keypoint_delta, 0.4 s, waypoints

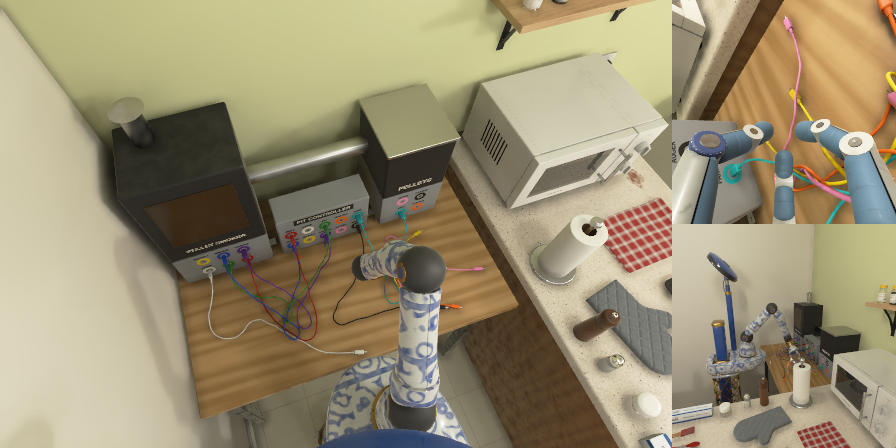R 228 1223 562, 65 65 39, -56 76 -33, 24, tips 0 -20 147, 17 10 147, -18 10 146. Base. Camera 1335, -1 87 49, 100 1 0

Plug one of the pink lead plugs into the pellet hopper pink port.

R640540545526503412525496436t500500500i500500500m501500500
